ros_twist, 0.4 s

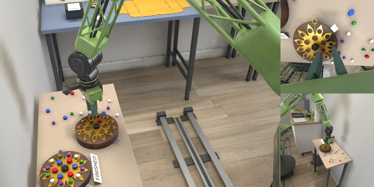R 827 -49 71, 0 0 -100, 79 -61 0, 28. Camera 370 680 839, 27 -73 -63, -94 -34 0

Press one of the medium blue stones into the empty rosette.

twist: {linear: {x: 0.192, y: 0.005, z: -0.051}, angular: {x: 0.00, y: 0.01, z: -0.58}}
gripper: {position: 0.028}
